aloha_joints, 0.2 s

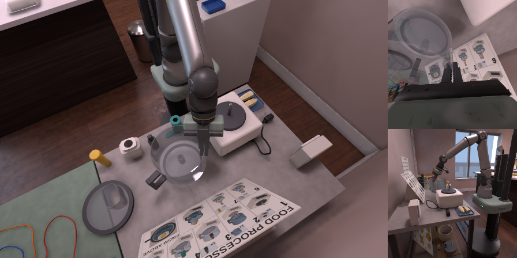R joints 5 8 -7 116 -16 30 33, 536 -132 189, 41 -24 -88, 53 85 2, 4. Torso joints 415. Base. Camera 734 -239 747, -45 18 -87, 48 88 -6
[0.080, 0.148, -0.122, 2.017, -0.273, 0.528, 0.572, 0.03, 0.415, 0.000, 0.000, 0.000]

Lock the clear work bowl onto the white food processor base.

[0.066, 0.047, -0.089, 2.031, -0.247, 0.606, 0.475, 0.00, 0.415, 0.000, 0.000, 0.000]
